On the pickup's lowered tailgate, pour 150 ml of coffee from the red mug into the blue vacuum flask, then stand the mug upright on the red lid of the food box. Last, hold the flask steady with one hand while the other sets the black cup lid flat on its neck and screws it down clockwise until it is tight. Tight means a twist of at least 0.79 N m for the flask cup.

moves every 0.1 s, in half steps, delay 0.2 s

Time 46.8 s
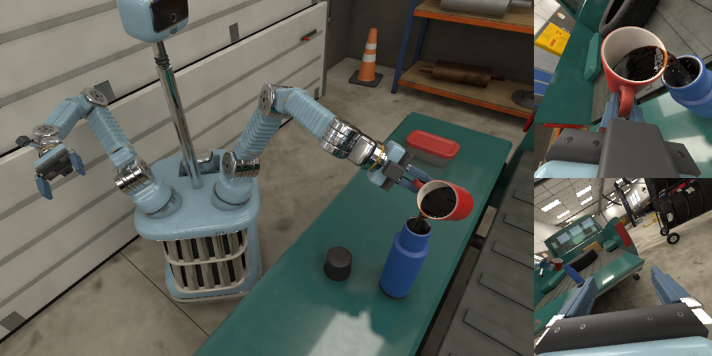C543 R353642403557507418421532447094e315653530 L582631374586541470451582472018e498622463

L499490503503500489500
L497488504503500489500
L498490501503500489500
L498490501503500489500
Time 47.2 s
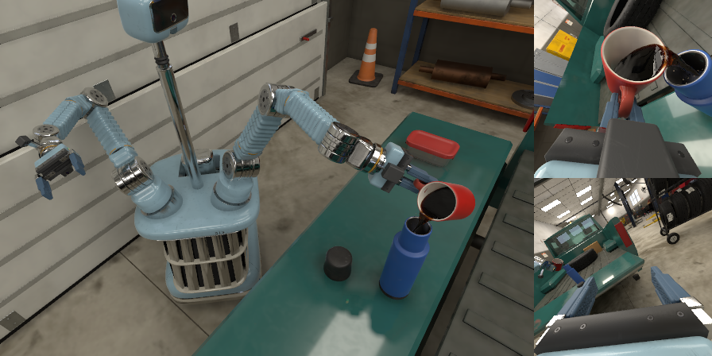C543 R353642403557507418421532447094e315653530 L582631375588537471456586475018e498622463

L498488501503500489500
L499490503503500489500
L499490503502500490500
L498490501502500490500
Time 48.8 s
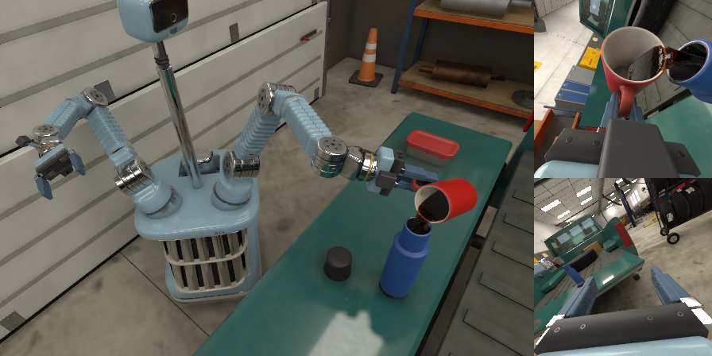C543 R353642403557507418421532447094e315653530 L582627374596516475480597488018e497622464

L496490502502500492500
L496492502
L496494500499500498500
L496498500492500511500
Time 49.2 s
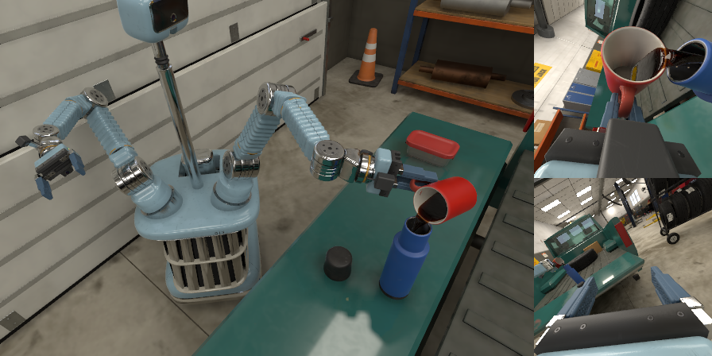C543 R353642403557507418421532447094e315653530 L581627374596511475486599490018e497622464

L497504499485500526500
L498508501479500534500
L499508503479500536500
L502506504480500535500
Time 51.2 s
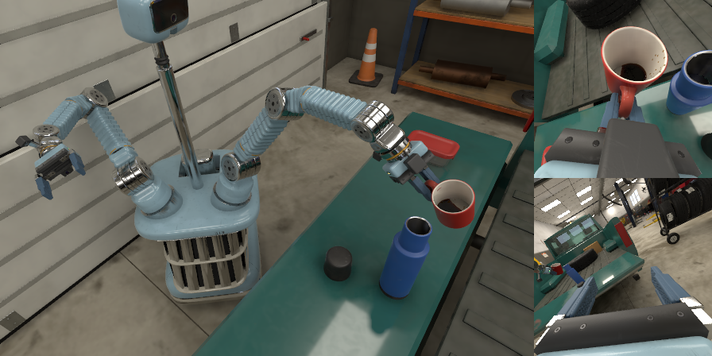C543 R353642403557507418421532447094e315653530 L589642378564564458424549458018e504626464

L499490503
hold
L496490502
hold
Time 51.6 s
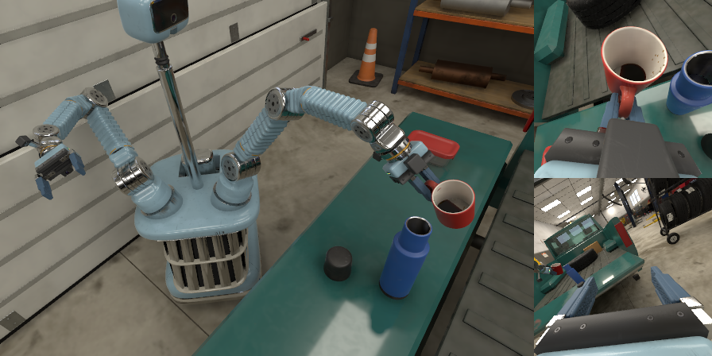C543 R353642403557507418421532447094e315653530 L589641378565564458424549458018e504626464

hold
L499494503
L501496506498498501500
L504498516496496502500
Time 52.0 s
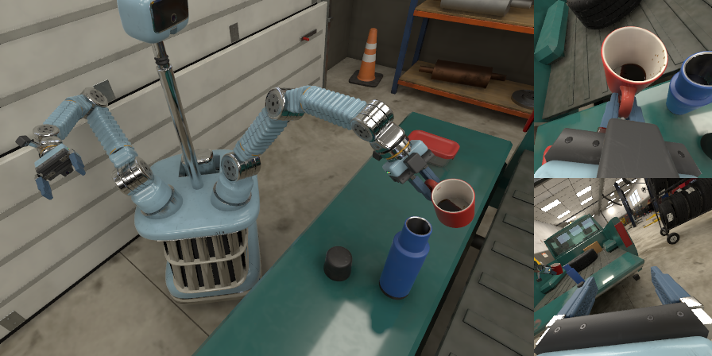C543 R353642403557507418421532447094e315653530 L589641378565564458424549458018e504626464

L510502531494490501500
L518506556492484502500
L525512577489478506500
L532518599488474507500
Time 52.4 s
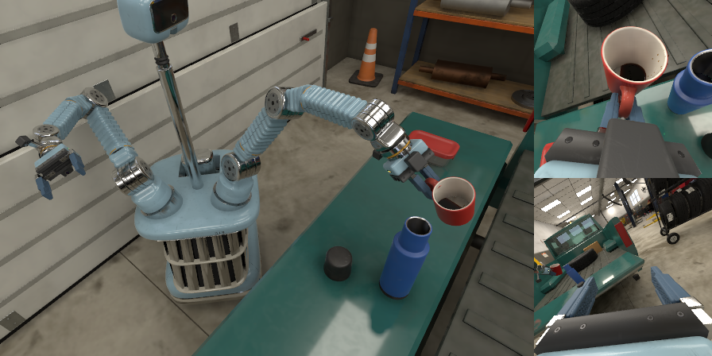C543 R353642403557507418421532447094e315653530 L590642382566564460425547453018e503624467

L535524608486470507500
L535524613486468507500
L538524614486466507500
L537524612486466507500
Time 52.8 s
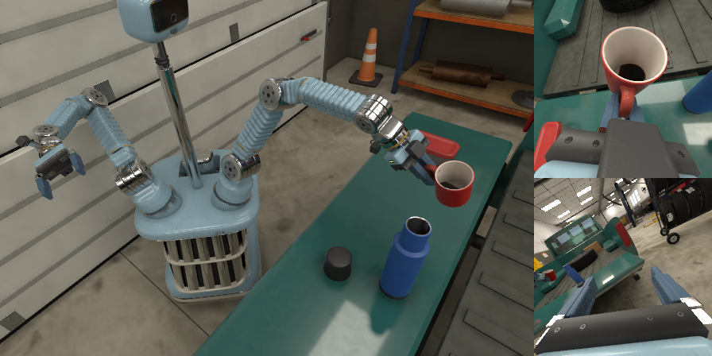C543 R353642403557507418421532447094e315653530 L597647401569564467434539436018e498621476

L536524610484468508500
L535524613486468507500
L535524613486468507500
L534524611486468507500
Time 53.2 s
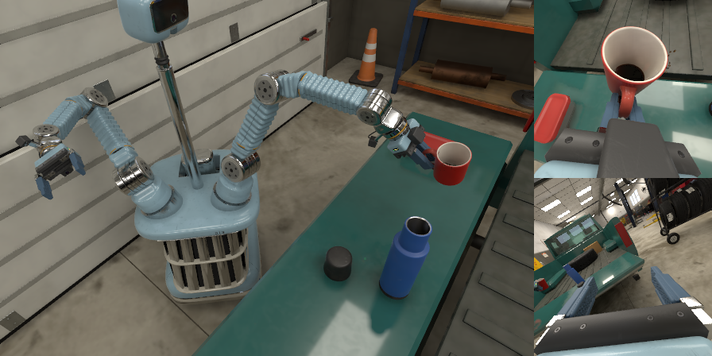C543 R353642403557507418421532447094e315653530 L605653424572566477448528419018e495619481

L536524610486468507500
L536524610486468507500
L537526612486468507500
L535524613485468506500
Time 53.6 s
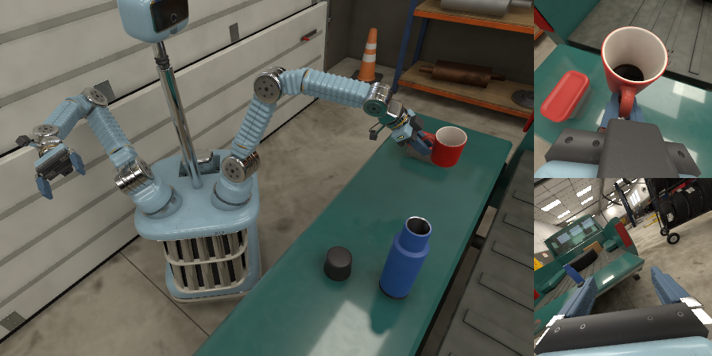C543 R353642403557507418421532447094e315653530 L612659446571569486466517407018e496619482

L533524609487468505500
L532524607488468507500
L530524599488472507500
L525522582491476505500
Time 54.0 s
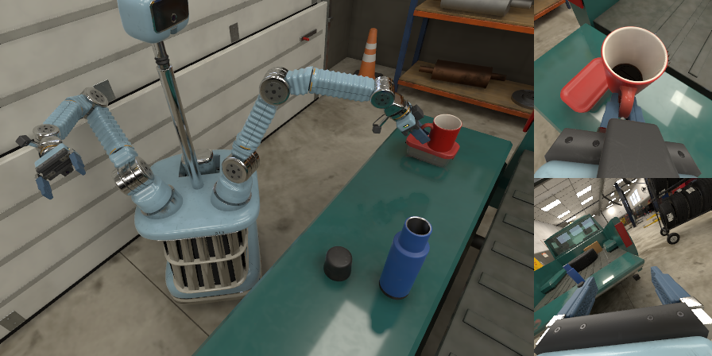C543 R353642403557507418421532447094e315653530 L619666468570572495487506401018e500621482

L518520559494482501500
L508522532496490500500
L501522515497496499500
L500522504
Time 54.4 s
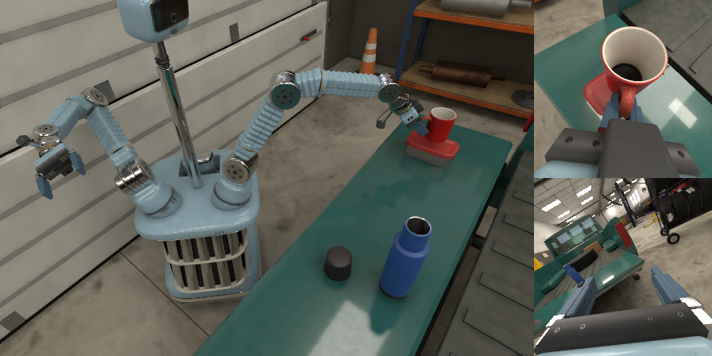C543 R353642403557507418421532447094e315653530 L624671483567574501502500400018e505624482

L499520503
L498520501
L497512499
L497504499
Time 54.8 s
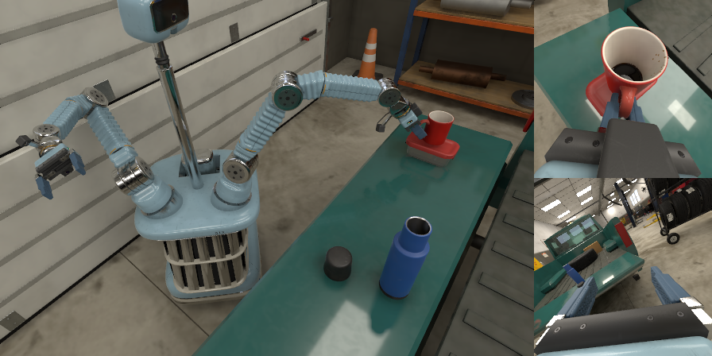C543 R353642403557507418421532447094e315653530 L624677484567575501503499400018e506624482

L497498499502500499532
hold
hold
hold
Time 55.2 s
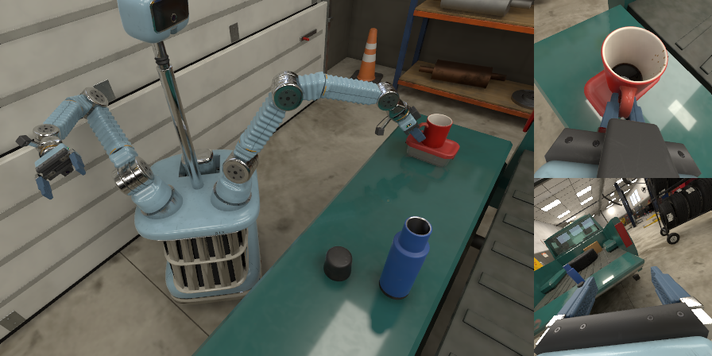C543 R353642403557507418421532447094e315653530 L624679484567574502503500400027e506624482

hold
hold
hold
hold
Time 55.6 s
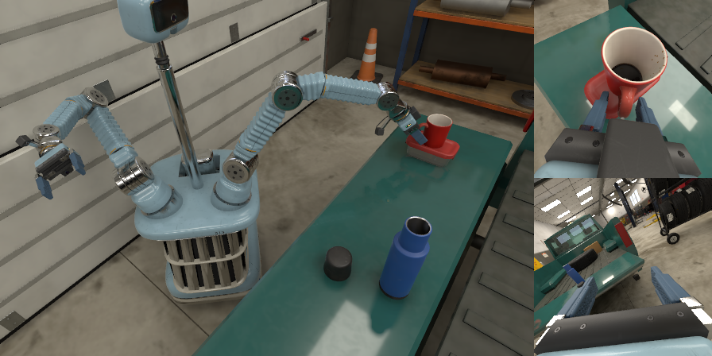C543 R353642403557507418421532447094e315653530 L624679484567574502503500400050e506624482

hold
hold
L500498500
hold
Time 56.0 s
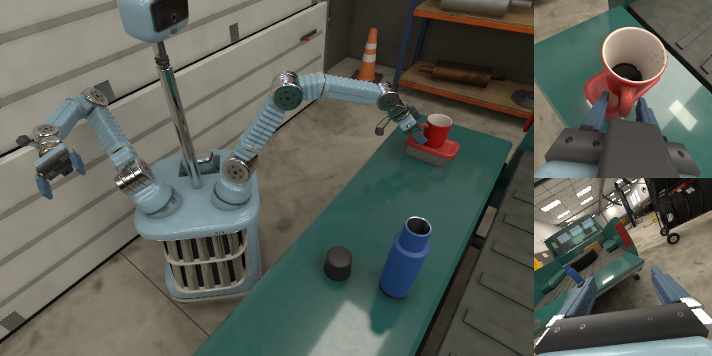C543 R353642403557507418421532447094e315653530 L624679484567574502503500400050e506624482

hold
hold
L487490500
L471482497500500500540
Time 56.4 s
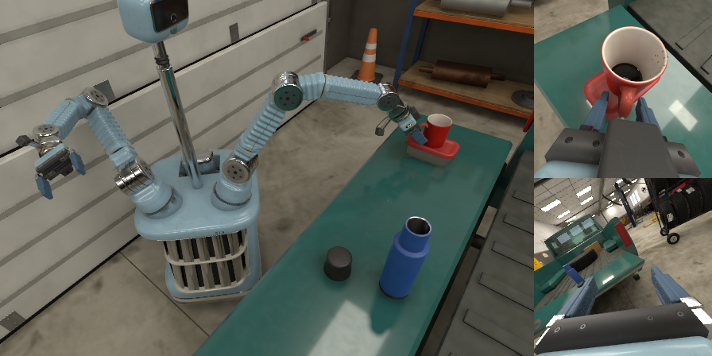C543 R353642403557507418421532447094e315653530 L624679484567574502503500400050e506625481

L446468492500502500540
L429458481500504500540
L420454452500510500500
L426460419498518501500e434474517
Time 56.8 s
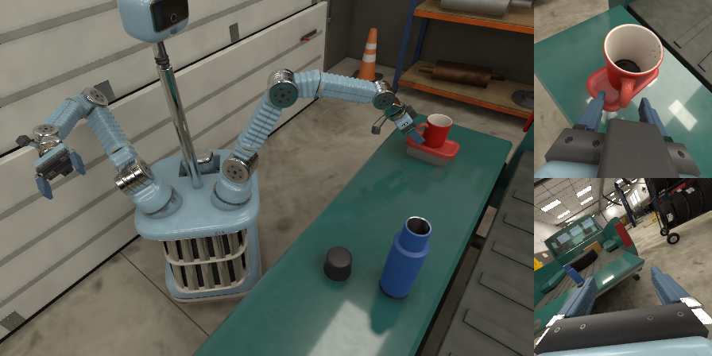C543 R353642403557507418421532447094e315653530 L617675483567574501502500400075e496620485

L430464394498524501500e444480509
L436466387498526501500
L436466384497526499500
L436466384497526499500
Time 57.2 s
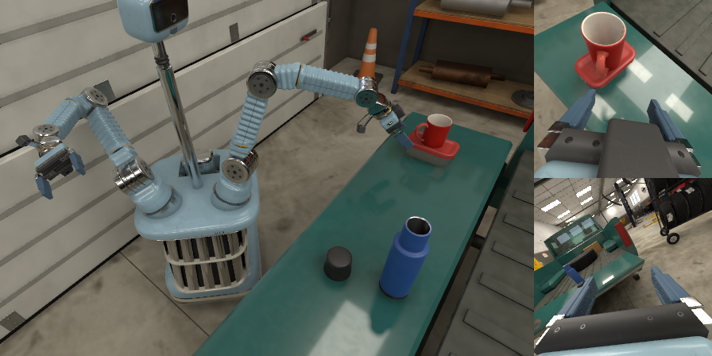C543 R353642403557507418421532448094e315653530 L603668467567574493490499401094e485615487

L435466383498526501500
L438466383498526501500
L441468384499528498500
L443466383496528497500
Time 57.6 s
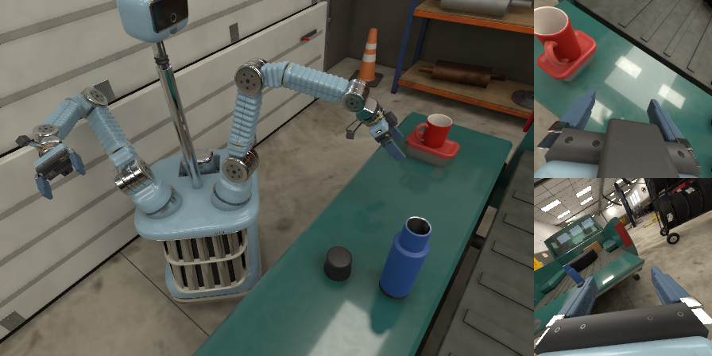C543 R353642403557507418421532448094e315653530 L592662447565573481475498403094e480614489

L448466380496526497500
L451466379496526497500
L457466376497526495500
L460466374497526495500
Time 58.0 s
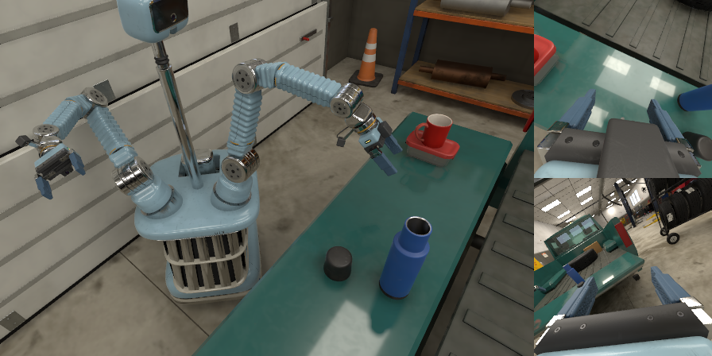C543 R353642403557507418421532447094e315653530 L579655420561572468456498410094e481614488

L463466375497526495500
L463466375496526493500
L462464377496526493500
L462464377494524494500
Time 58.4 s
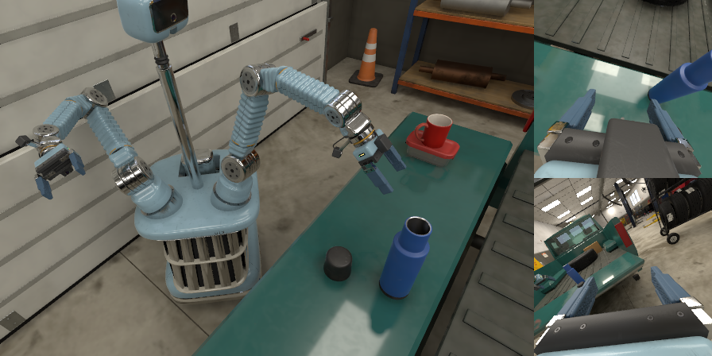C543 R353642403557507418421532447094e315653530 L571649395557569456440498420094e489616481

L465468387494522494500
L469472399496520493500
L477478426497516495500
L484484452496510497500
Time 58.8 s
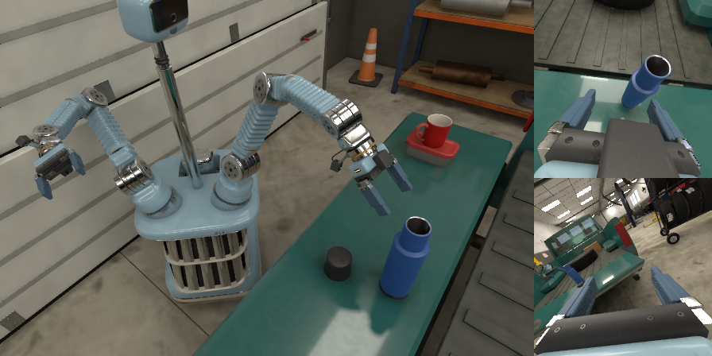C543 R353642403557507418421532447094e315653530 L565643374553566447429499429094e496620474

L493490479497506499500
hold
hold
hold
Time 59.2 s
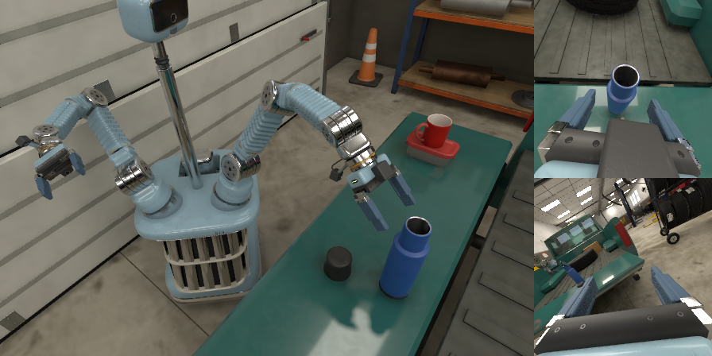C543 R353642403557507418421532447094e315653530 L561640363549565442424500435094e500623467

hold
hold
hold
L500498504
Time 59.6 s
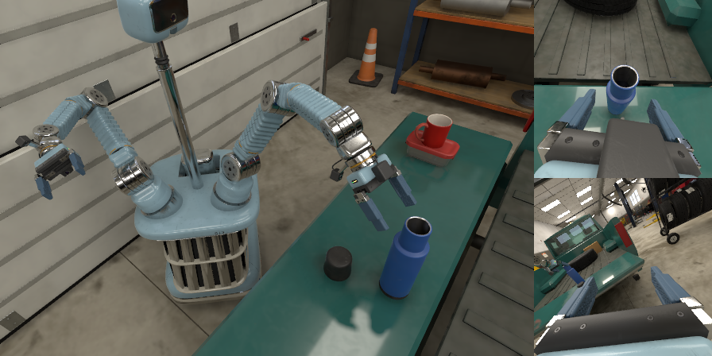C543 R353642403557507418421532447094e315653530 L561640363549564441424500435094e500623467

hold
hold
hold
L507500492500500500491
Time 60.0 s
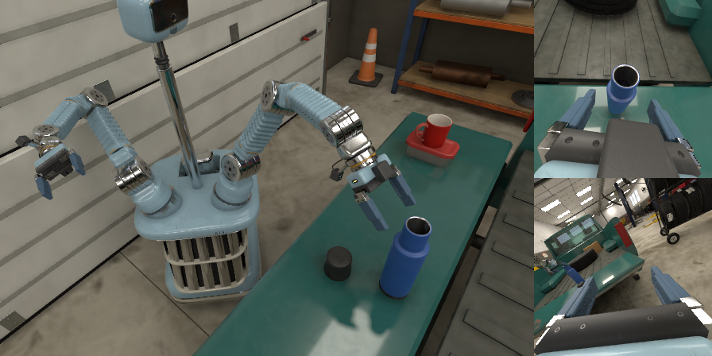C543 R353642403557507418421532447094e315653530 L562640363549564441424500435094e500622467

L514504484
L524512469
L532514463
L537518455
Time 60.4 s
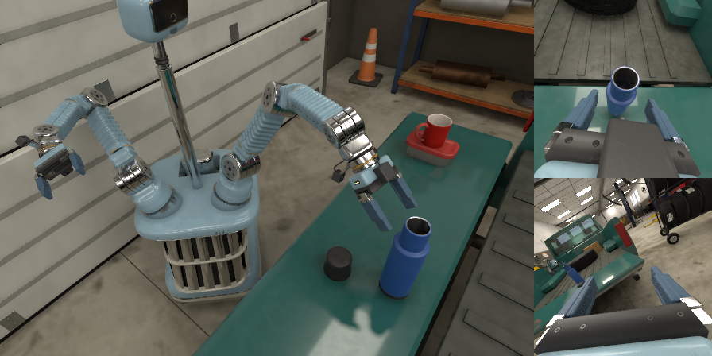C543 R353642403557507418421532447094e315653530 L563641361549565442424500435085e501624466

L537518458499500498500
L530514466e526532459
L521508475e519526472
L512502489
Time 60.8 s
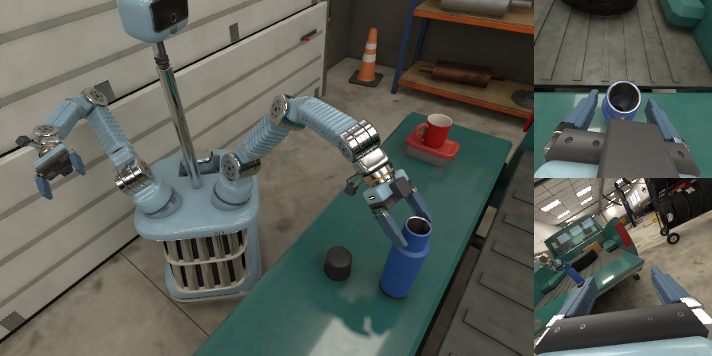C543 R353642403557507418421532447094e315653530 L570645353549565442424500435085e507630456

hold
hold
L498494501500500500460
L498496501500500500460
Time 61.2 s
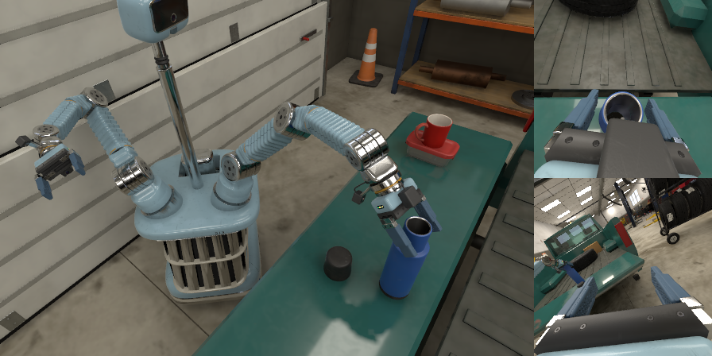C543 R353642403557507418421532447094e315653530 L573647350549564442424500435085e510633452

L498496501500500500460
L499496503499500498460
L499496503500500500490
L499496503500500500490
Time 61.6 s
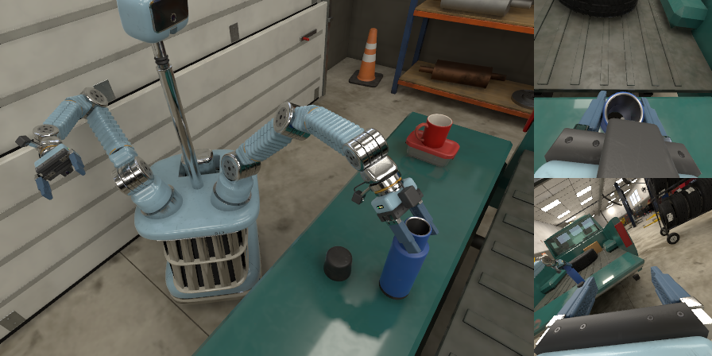C543 R353642403557507418421532447094e315653530 L573647349549564442424500435058e510633452

L498494501500500500490
L498486501
L496476500
L476470493499504498500
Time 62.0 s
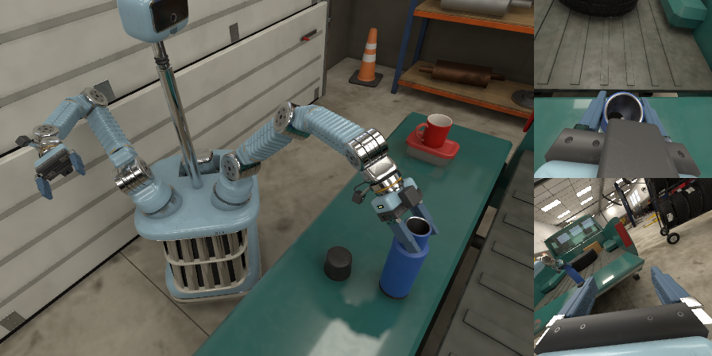C543 R353642403557507418421532447094e315653530 L573647349549564442424500435058e510633451

L452470482499508498500
L427478473500512500500
L412486467498516501500
L403492463497518499500
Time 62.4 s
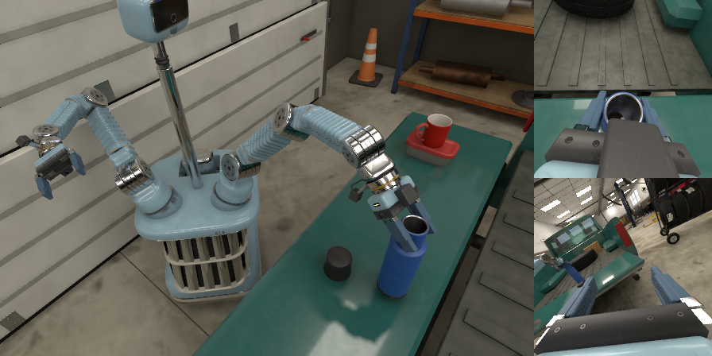C543 R353642403557507418421532448094e315653530 L567642347548564440422501438058e507632450

L403492466500518500500
L401494476501518502500
L397494485500518500500
L397494498499516498500
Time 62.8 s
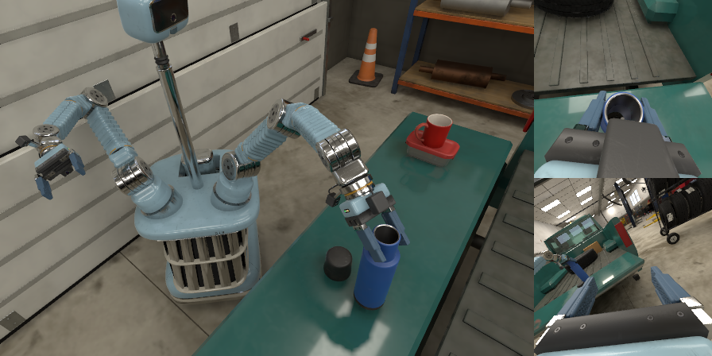C543 R353642403557507418421532448094e315653530 L551642340541564435416500446058e504630451

L398494509500516500500
L399494519501516502500
L402494529501516502500
L403494535502516499500
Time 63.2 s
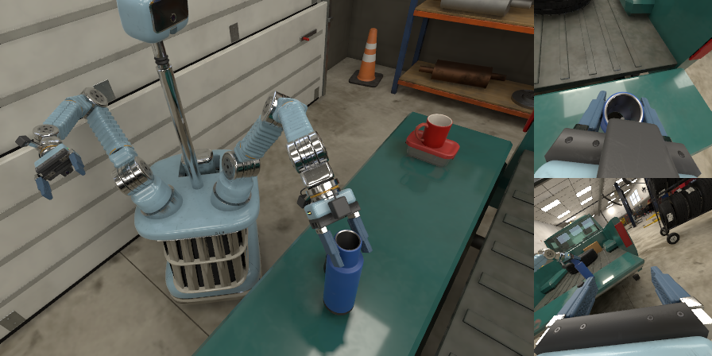C543 R353642403557507418421532447094e315653530 L528642339533564430409500458058e499624458

L405494539500514500500
L412494535500514500500
L424498531500512500500
L448506521502508499500
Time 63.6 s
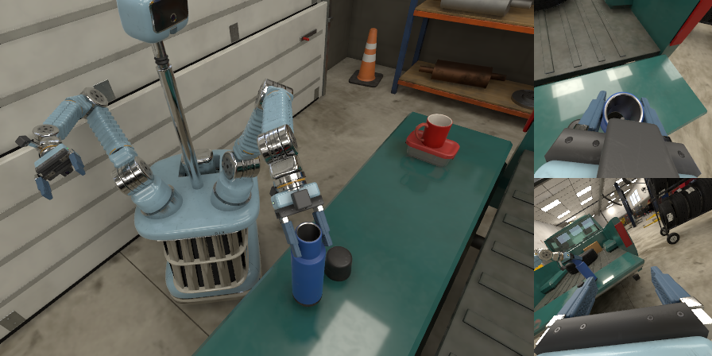C543 R353642403557507418421532447094e315653530 L511642345526564428406500466058e494620465

L469514514500504500500
L488516507
L496514505500502500500
L499506503
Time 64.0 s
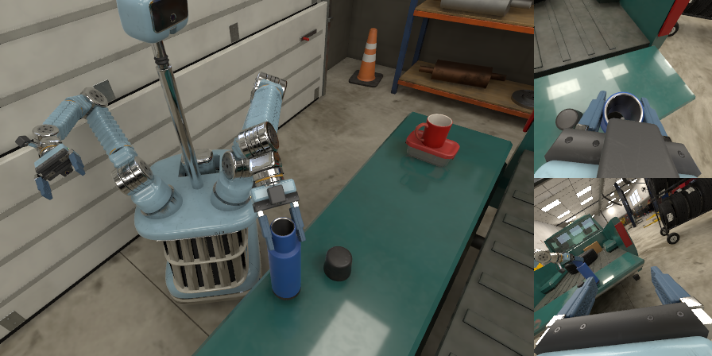C543 R353643403557507418421532447094e315653530 L499644349522564426404500472058e491618472

L501502502501500502535
L501498502500500500500
hold
hold
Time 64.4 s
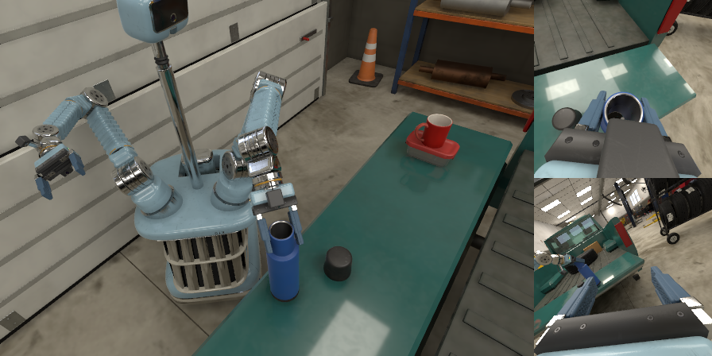C543 R353642403557507418421532447094e315653530 L499646349521564426404500472069e491618472

hold
hold
hold
hold
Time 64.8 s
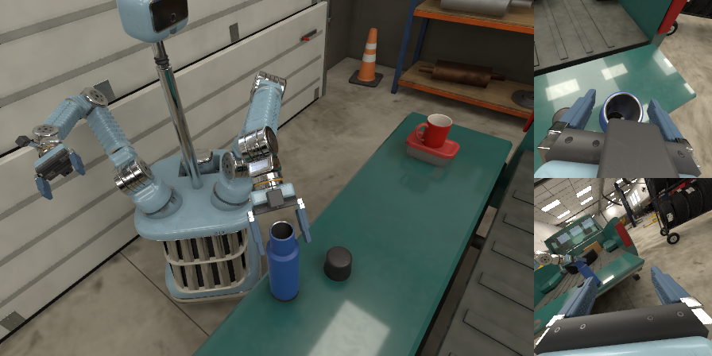C543 R353643403557507418421532447094e315653530 L499647349521564426404500473093e491618472

R508492494499498503500 L498486510
R517486482500494504500 L494472519
R535474463500490509500 L490450537
R551464446500486513500 L490434553500498500500
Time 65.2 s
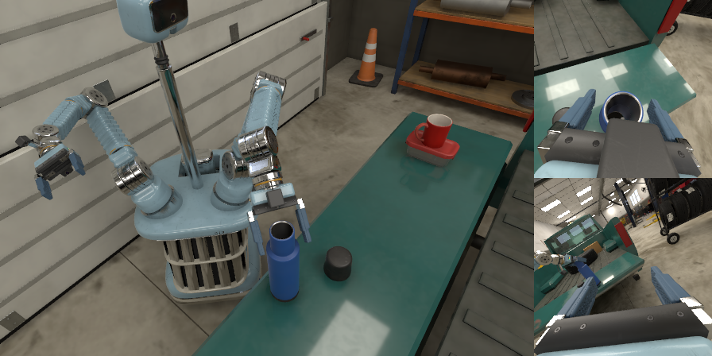C543 R354642402558508419421531447094e314651527 L499645350521564426404500472093e491617473

R571460429498482517500 L503432578501496502500
R587462420496478518500 L522446593504492503500e457488573
R599468418496476518500 L545472603505488502500
R605476421496476518500 L563504598506486503500
